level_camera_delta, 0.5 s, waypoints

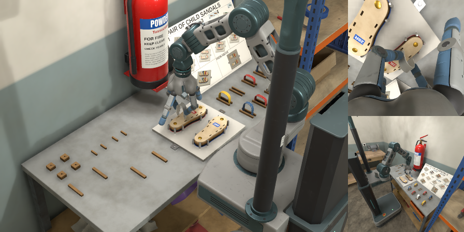R 33 1178 1479, 0 100 0, -74 0 67, 29, tips 0 -21 155, 109 0 150, 0 27 157, -97 0 156. Base. Camera 1263, 0 63 77, 100 0 0

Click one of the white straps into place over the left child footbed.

R503516499503501504485t500528483i500500500m500452462r500500500
